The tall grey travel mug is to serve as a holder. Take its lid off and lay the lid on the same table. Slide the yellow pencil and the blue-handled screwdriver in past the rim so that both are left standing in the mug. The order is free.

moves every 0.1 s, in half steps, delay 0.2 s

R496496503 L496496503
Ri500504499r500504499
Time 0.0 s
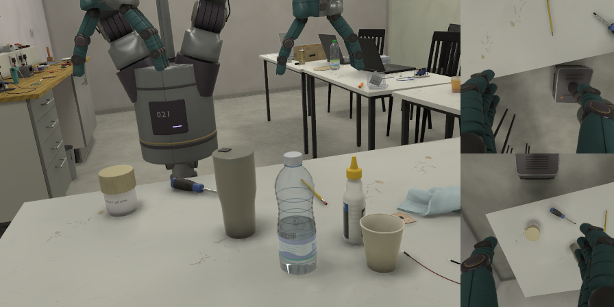C519 R421531560500600501600500496202t500381732i537616735m500616735r463616735e368412654 L564548600500600500400500504201t500620732i537383734m500383734r463383734e524402687

Ri500517493r500517493
Ri500528487r500528487 L498496502
Ri500537478r500537478
hold
Ri500520485r500520485
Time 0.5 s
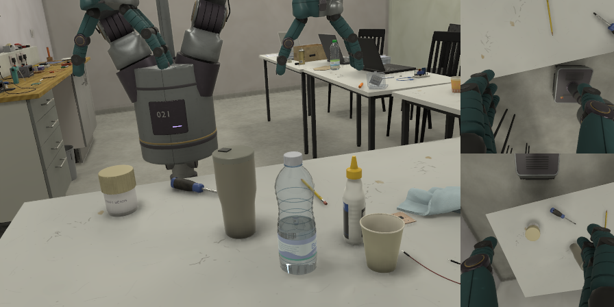C519 R421531560500600501600500496202t500381732i537637726m500616735r463637726e368412654 L564548600500600500400500504201t500620732i537383734m500383734r463383734e524402687

Ri500511491r500511491
hold
hold
Li500497499r500497499
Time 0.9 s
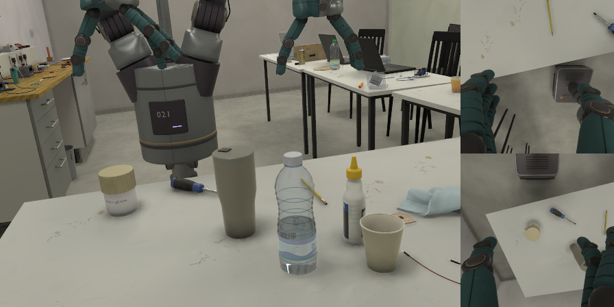C519 R421531560500600501600500496202t500380732i537662708m500616735r463662708e368412654 L564548600500600500400500504201t500620732i537383734m500383734r463383734e524402687

Li500483493r500483493
Li500472487r500472487
Li500462478r500462478
Li500477485r500477485
Li500480485r500480485
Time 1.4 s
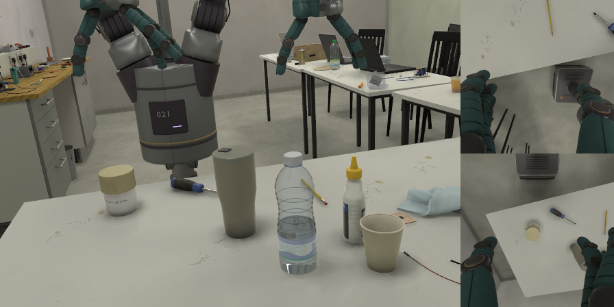C519 R421531560500600501600500496202t500381732i537664707m500616735r463664707e368412654 L564548600500600500400500504201t500620732i537368729m500383734r463368729e524402687

Li500489491r500489491
hold
Lt500499500m500501500
R505500497498506498500t500506500m500494500 L491500496496500501500t500494500m500506500
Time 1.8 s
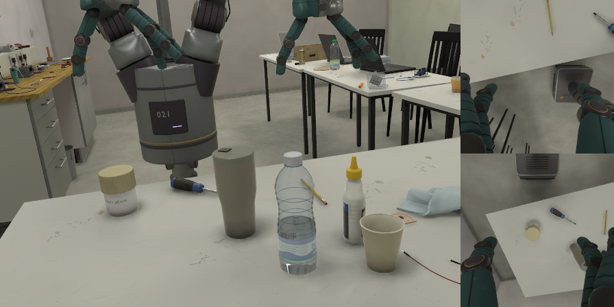C519 R421531560500600501600500496202t500381732i537664707m500616735r463664707e368412654 L564548600500600500400500504201t500620732i537338709m500383734r463338709e524402687

R518504486497514496500t500512500m500489500 L483506485492500502500t500488500m500512500
R531508471497526496500m500489500 L470512471486502503500t500489500m500512500
R542510457495536495500t500510499m500489499 L459518457480502502500t500490500m500511500
R551512449493544493500t500507499m500489499 L451524447474502503500t500493500m500511500
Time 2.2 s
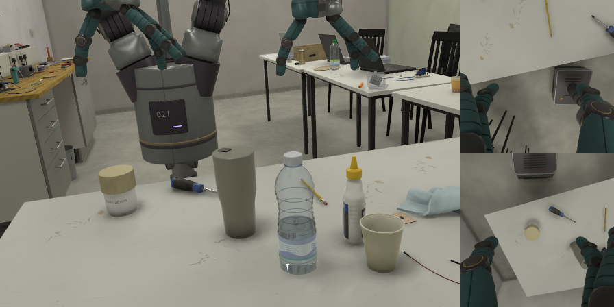C519 R423531559501600500600499491196t500386732i537664707m500610735r463664707e369412653 L562549599499600498400499504196t500614732i537338708m500390735r463338708e524402687

R555514448492548491500t500506500m500489500 L444526442470504504500t500494500m500511500
R555514446492550489500t500506500m500488500 L443526440469504506500t500494500m500511500
R555514448491550487500t500507500m500487500 L443526440467504507500t500493499m500511500
R551514449491550485500t500508500m500488500 L444528442464502505500t500492499m500511500
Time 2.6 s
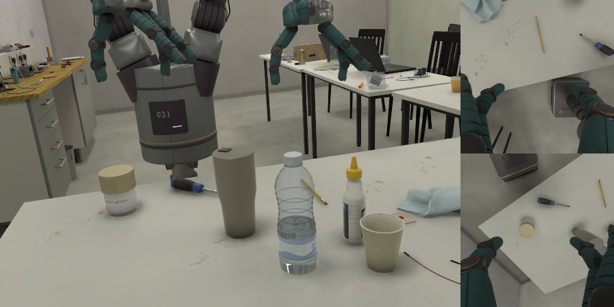C519 R433535548504600496592495461171t500397732i537664707m500596734r463664707e378417647 L553555587497598482400498506170t500603733i537338708m500404735r463338708e524402687

R549514451493550485500t500508500m500488500 L444526442462502505500t500492499m500511500
R539510460493542487500t500509500m500488500 L454520452469502506500t500492500m500512500
R529506474494530491500t500509500m500495500 L469512467476502505500t500491500m500511500
R519502482495520493500t500509500m500495500 L475506478482502504500t500491500m500505500
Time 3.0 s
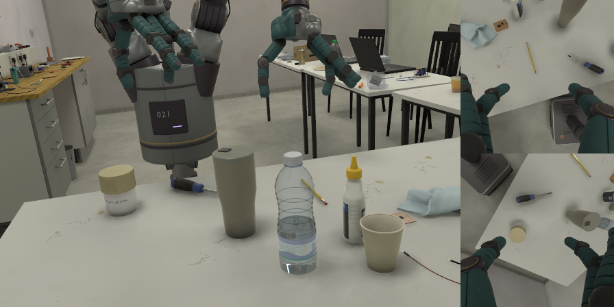C519 R444539537509599491570487430148t500405732i537664707m500582734r463664707e386423642 L541562573492592460401496510149t500595732i537338708m500417735r463338708e527404686

R516500487496518493500t500510500m500497500 L478504484484502503500t500490500m500504500
R513500485496518493500t500510500 L478506482484502503500t500490500
R515502485496518493500t500510500 L480508480486500503500t500490500
R516502487496516493500t500502500i500499501m500493500r500499501 L480508480486500503500t500501500m500502500
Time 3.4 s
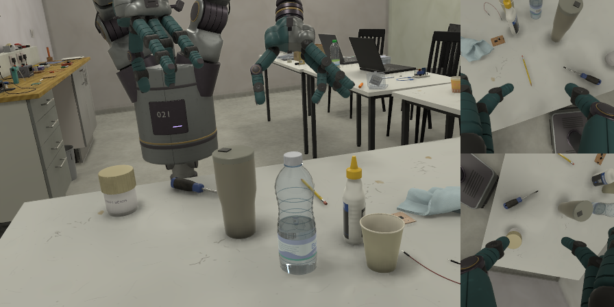C519 R450540532511599487556483419133t500413732i537664707m500575734r463664707e390425640 L537565568490586450401495511131t500586732i537338708m500426735r463338708e533407686

R516502487499516494500t500497500i500501500m500499500r500501500 L480506482486502503500t500495500i500501501m500514499r500501501
R514502487499516494500t500502500 L482508483486502503500t500499500i500498498m500501500r500498498
R514502487499516494500t500504499m500503500 L482506483486502503500t500495500m500498500
R512502487497516495500 L480506484487502505500t500496500m500494500
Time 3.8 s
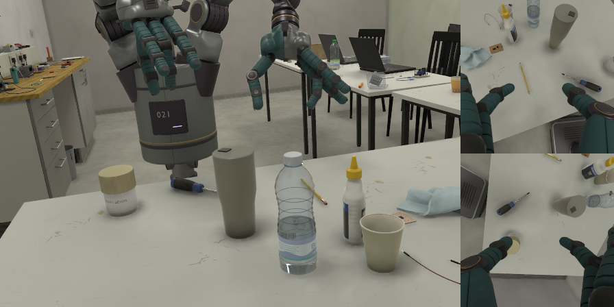C519 R453542528514598484544480412120t500421732i537664707m500570734r463664707e393427639 L533567563490581443401496512122t500579732i537338708m500429735r463338708e542413688

R515502485498518492500t500503500 L478506480484502503500i500497497m500497500r500497497
R526506476498528488500 L471514467478502504500e597596505
R534512467499540486500 L460524455471502506500m500499500e609626496
R543516461501546484500 L454528444467502507500i500496496r500496496e610648488
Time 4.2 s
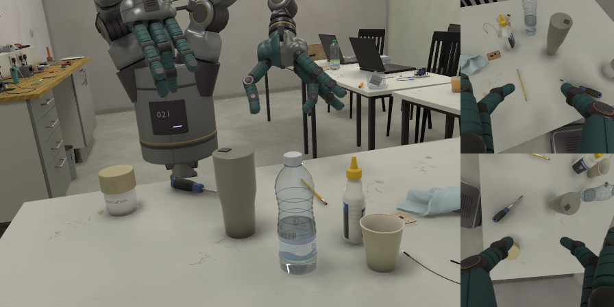C519 R457543524516597482529478407119t500424732i537663708m500572734r463663708e396429638 L529569558488575436401496514117t500575732i537338709m500430734r463339709e555422690

R546516456500546482500 L449528441464502505500e596660479
R546516454500546480500 L447528441462502505500e577658466
R544516454500548478500 L444530442462502505500e553654449
R547516452500548478500 L443530438462502505500r500495495e532642434
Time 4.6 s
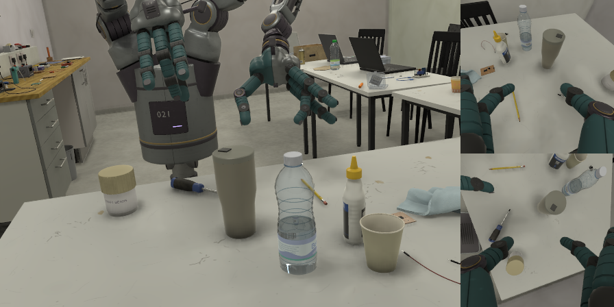C519 R466546516520596478496479402119t500425732i537663708m500572734r463663708e403436634 L521575546486561422401497516117t500574732i537339710m500429734r463339710e573446687

R549520451500548478500 L442534436464502505500e511630422
R553524449499546476500 L442536436466502505500e504634426
R555526448501546475500 L442536434468502504500e499648435
R551528451502542477500 L447534439472502504500
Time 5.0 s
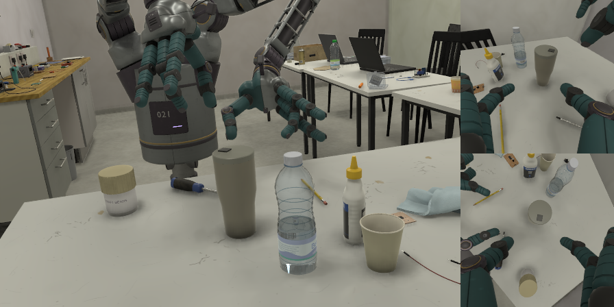C519 R477551505524593473459485410119t500425732i537663708m500572734r463663708e411446630 L510581532483539409402498518117t500574732i537339710m500429734r463339710e579472675

R547530458500536480500 L454530444476500503500
R532526467498528482500 L465520456482500502500
R520522480497520486500 L473514469486500503500
R507512493498510492500 L482506483
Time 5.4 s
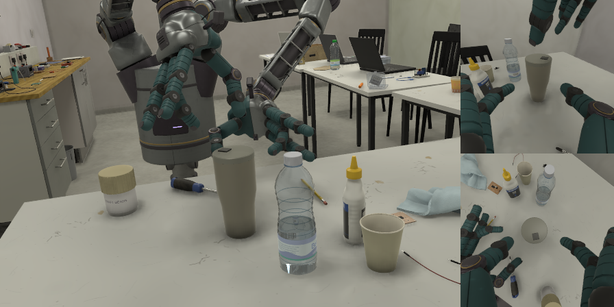C519 R488558494528590468431496428119t500425732i537663708m500572734r463663708e419462625 L500587518482520404402500519117t500574732i537339710m500429734r463339710e578499663

R502502502 L489502496
hold
R497496505498500498500
hold
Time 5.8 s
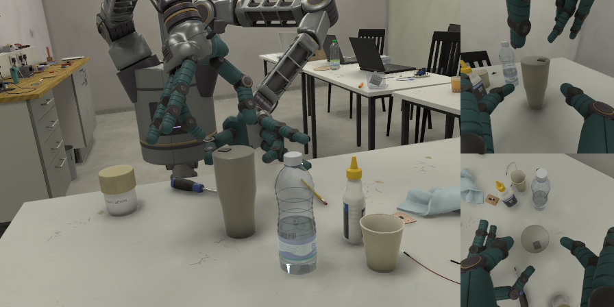C519 R491562491530589465424501435119t500425732i537663708m500572734r463663708e420468624 L497590514482514403402500518117t500574732i537339710m500429734r463339710e576509660

hold
hold
hold
R495494505
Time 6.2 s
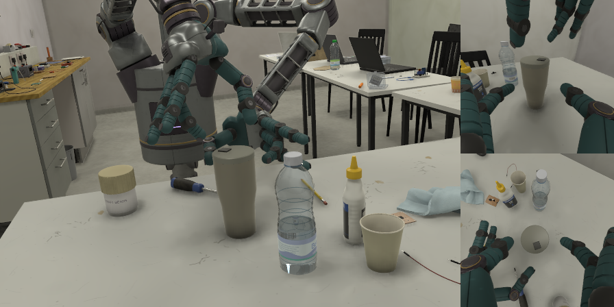C519 R491562491531588465424501435119t500425732i537663708m500572734r463663708e420467624 L497590514481514403402500519117t500574732i537339710m500429734r463339710e576509660

R493492507 L496492503
L495490503
R495494507
hold
hold
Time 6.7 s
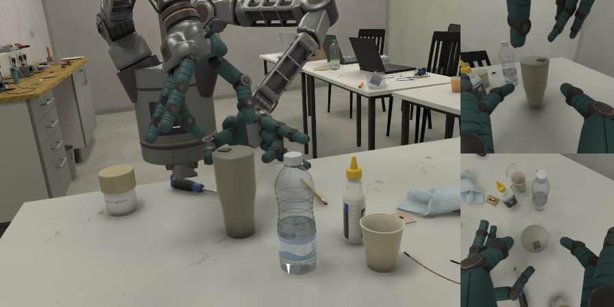C519 R491561491531588465424500435119t500425732i537663708m500572734r463663708e419465624 L497590514481514403402500519117t500574732i537339710m500429734r463339710e576508660

R499496504 L498496502
R501502504t500504500i500501499m500495500r500501499 L499498494t500495500i500497497m500505500r500497497
R503512504 L498502480
R507524503t500504500m500495500 L497506466m500505500
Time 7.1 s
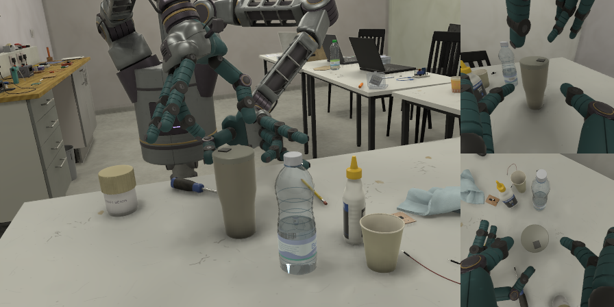C519 R491561491531588465424500435119t500425732i537663708m500572734r463663708e419465624 L497589514481514403402500519117t500574732i537339710m500429734r463339710e576508660

R509532502t500504500m500497500 L495508456500500498500t500499500m500501500
R507536503t500502500i500501499m500496500r500501499 L495508452t500495500i500497498m500509500r500497497
R503536504t500507499i500498502m500488499r500498502 L491506453t500498500i500495495m500502500r500495495
R499532504t500501500i500502498m500498500r500502498 L491504457t500495500i500497497m500507500r500496496
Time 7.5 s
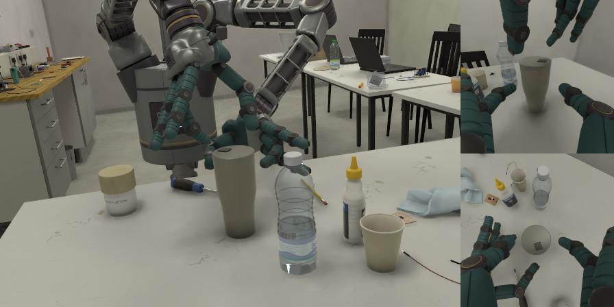C519 R493566491531588465424500435110t500428732i537662708m500567734r463662708e421469623 L497591507481514403402500519108t500570732i537341711m500434734r463341711e574511657

R499526504t500501500i500503497m500503500r500503497 L490502461t500499500i500497497m500497500r500494494
R497522507 L492498469
R497518505i500504496r500504496 L493498477t500501500r500494494
R497508505 L493498487
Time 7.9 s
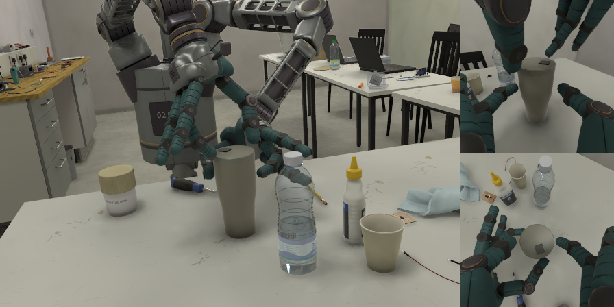C519 R494574491531588465424500435103t500432732i537661710m500562734r463661710e422472623 L495593497481514403402500519099t500567732i537337708m500439735r463342712e569514651

R497500505i500505495r500505495 L497498496
L498496502500500500500r500493494
Lr500493494
hold
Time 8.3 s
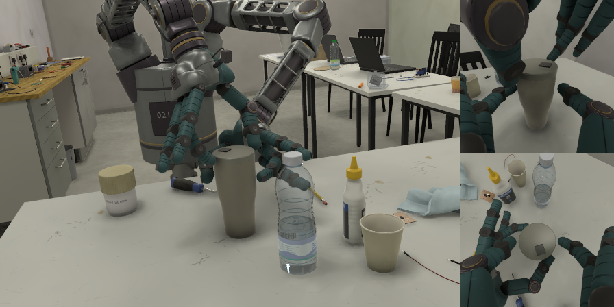C519 R494577491531588465424501435106t500431732i537661710m500566734r463660710e422473622 L494594493481514403402500519103t500567732i537336707m500436735r463343713e567515648

R496498503
R496500503 Lr500498498
Rt500505500i500504497m500495500r500504497 Lt500495500m500505500
hold
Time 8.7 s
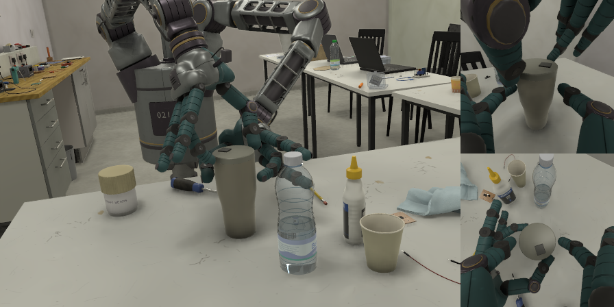C519 R494577491531588465424500435107t500431732i537661710m500566734r463661710e422474622 L494593493481514403402500519103t500567732i537336707m500435734r463337708e567515649

Rt500505500m500495500 Lm500505500
Rt500505500m500495500 Lt500495500m500505500
Rt500505500m500495500 L496496503t500495500m500505500
Rt500505500m500495500 Lt500495500m500499500
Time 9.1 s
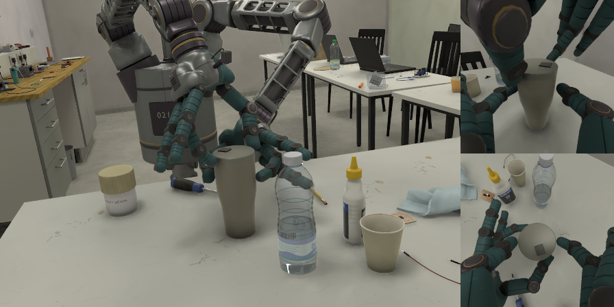C519 R494577491531588465424500435099t500435732i537663708m500562734r463663708e422474622 L494593493481514403402500519096t500564732i537336707m500439735r463338709e567515649

Rt500505500m500500501 Lt500495500m500499500
Ri500499501m500493499r500499501 Lt500495500
Rt500513498i500492507m500478496r500492507 Lt500495500
Rt500522496i500490508m500464492r500490508 Lt500492498i500503503m500514498r500500499
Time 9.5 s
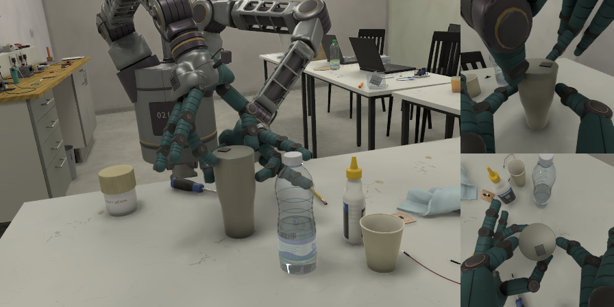C519 R494577491531588465424500435093t500439732i537664707m500560735r463664707e422474622 L494594493481514403402500519090t500559732i537336707m500440735r463338709e567515649

Rt500524495i500490508m500462491r500490508 Lt500484497i500510508m500528495r500504503
Rt500526495i500490508m500462491r500490508 Lt500476494m500540491r500509507
R497494505i500490507m500462491r500490507 L498496502i500510508r500509507
R497490505i500489507r500489507 L498500502t500474494i500510507m500539491r500507505
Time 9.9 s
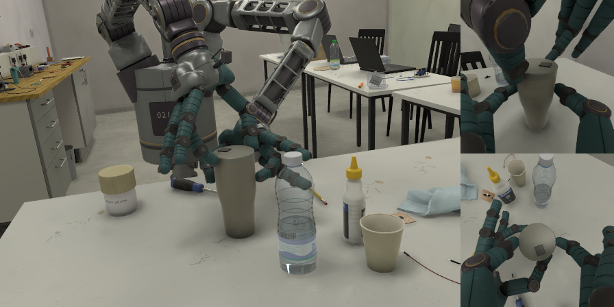C519 R494578491531588465424500435089t500440732i537656713m500557734r463656713e422474622 L494594493481514403402500519087t500556732i537337708m500441734r463341711e567515649

R497488505i500489507r500489507 L498502502i500510507r500504503
R497484505i500489507r500489507 L498506502i500511507
R497486505i500489506r500489506 L499508504i500511507r500499499
R496484503i500489506r500489506 Li500511506
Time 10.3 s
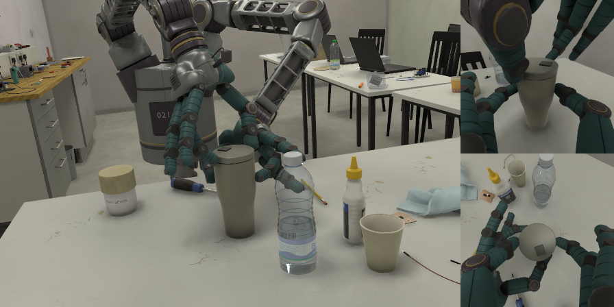C519 R494577491531588465424500435089t500441732i537643722m500557734r463643723e422473622 L494594493481514403402500519085t500556732i537352719m500442734r463358724e567516649

R498482502i500491504r500492504 L498510502i500511506r500501500
R498478502i500492504r500492504 Li500511506r500504502
R499474504 L499508504i500510505r500506504
R496470503 L499506504i500508504r500507504
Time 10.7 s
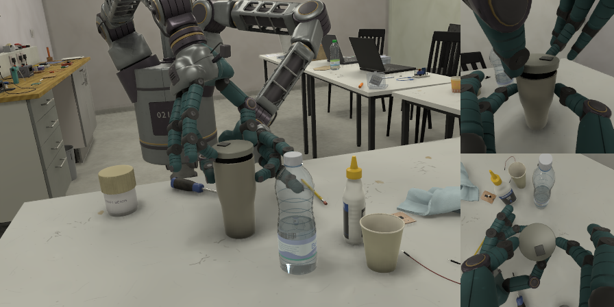C519 R494574491531588465424500435088t500441732i537630730m500557734r463630730e422472622 L494594493481513403402500519085t500555732i537365727m500442734r463358724e567516649

R496470503 L499504504
R496474503 L499502504
R499480504 L499500504r500503501
hold
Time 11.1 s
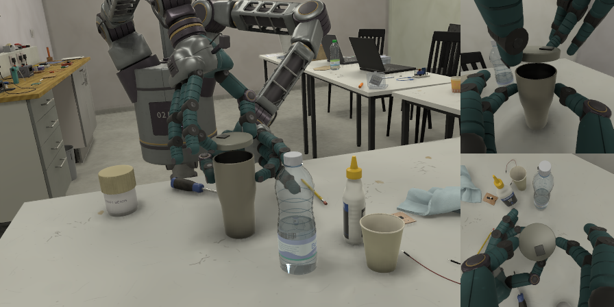C519 R494570491531588464424500435088t500441732i537625732m500557734r463625732e421471623 L494594493481513403402500519084t500555732i537375732m500442734r463364728e567516649

Lr500504502
R497496505 Lr500505502
hold
R491490504498498500500 Lt500487498m500520497r500501500
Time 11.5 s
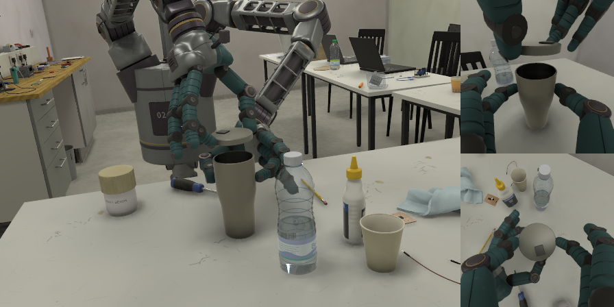C519 R494567491531588465424500435088t500441732i537625732m500557734r463625732e421470623 L494594493481513403402500519084t500555732i537376732m500442734r463369729e567516649

R482482502498496500500 L499498504t500501500m500501500r500496498
R465474499500494500500 Lm500499500
R446474496500492502500 Lt500502500m500499500r500497499
R429480494498492502500 L498496502t500501500m500498500
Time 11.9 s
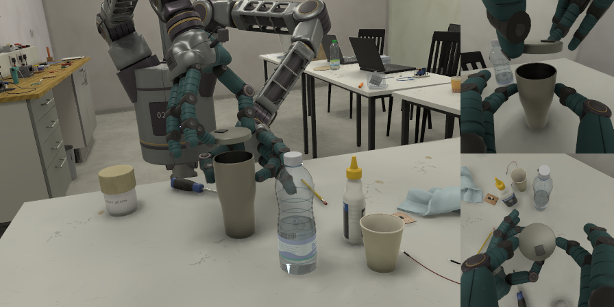C519 R493566491531588464425500434088t500441732i537625732m500557734r463625732e420468624 L494594493481513403402500519085t500556732i537376732m500442734r463372731e567516649

R420492496498490502500 L499492504t500502500m500498500
R419504494498488500500 Lt500511500i500483492m500491500r500487492
R419514494500486500500 Lt500515500i500478488m500490500r500479487
R423526493500486502500 L499492515t500512500i500478487m500493500r500479486
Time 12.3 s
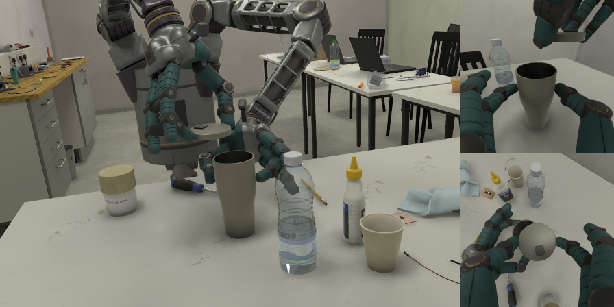C519 R480563489532588465429497429088t500441732i537625732m500557734r463625732e412462623 L494594493481514403402500519090t500558732i537376732m500439735r463368729e568515649

R425532495498488502500 L505490536t500506500i500480486m500498500r500481486
R430536496498488502500 L511486565i500481486r500487489
R432538497498488502500 L516482591i500485489r500490492
R436546496498486502500 L522472587502502489500t500494500i500491493m500506500r500494495e539466553
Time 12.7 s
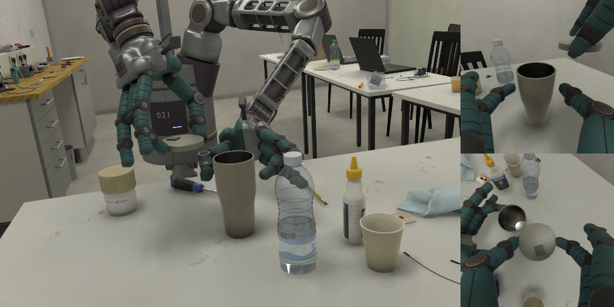C519 R466567487534588467436496423088t500441732i537625732m500557734r463625732e400462619 L495593495481514403402500519111t500571732i537354721m500431735r463348717e569514651

R440552496496486501500e480540484 L529460562507506472500t500489500m500511500e532436547
R442554493496488501500e466546482 L535452532512510457500t500488500m500512500e517406533
R446556495496488503500 L542454518516514450500t500488500m500512500e504388522
R446560496496488503500 L545462513518516447500t500488499m500512498e488372511
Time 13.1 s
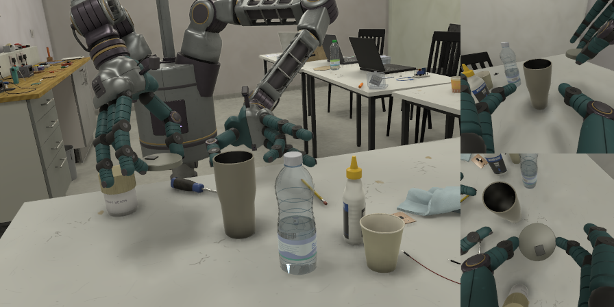C519 R451578486536588470446494416088t500441732i537625732m500557734r463625732e392467616 L500589513482518403402509519103t500567732i537337708m500436735r463336707e577504661

R453560497496488501500 L547462511518518447500t500488493m500512492
R455564499496488501500 L549468511518520447500t500488487m500512486
R459566498496488501500 L549468509518522449500t500489484m500512479
R461568498496490501500 L548474507519522451500t500489481m500511483
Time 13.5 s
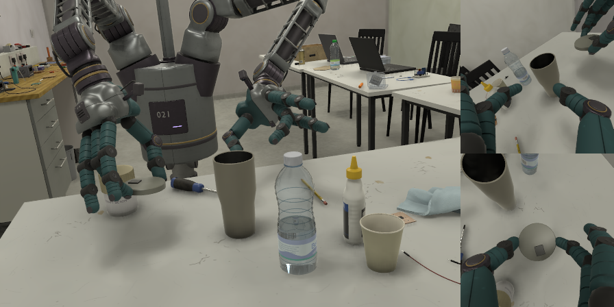C519 R442589484538588471453491412088t500441732i537625732m500557734r463625732e384477613 L508583516482533407412537530078t500555732i537336707m500449734r463336707e575478664

R467570498496492501500 L548478507519524451500t500490487m500510490
R471566500496492501500 L548482505521526451500t500493492m500510497
R480560502496492501500 L548486505521526453500t500496497m500506499
R486548501 L544490505520528455500t500498500m500505500
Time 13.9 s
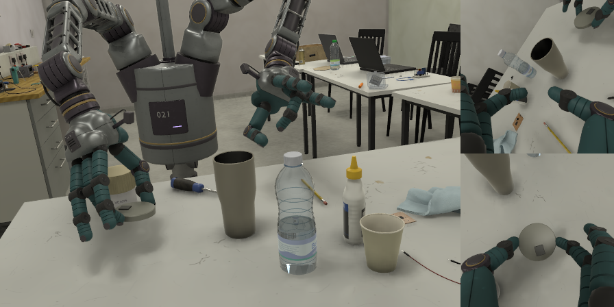C519 R434606483540588473462489408088t500441732i537625732m500557734r463625732e379490610 L520579518482552416440562551044t500538711i537336707m500466711r463336706e565453664

R490534502498498500500 L544496507520530455500t500497501m500505500
R495518503 L546502505520532457500t500495502m500504500
R499504504 L542508504520534459500t500494501
R499498506498500502500 L540516504521534461500
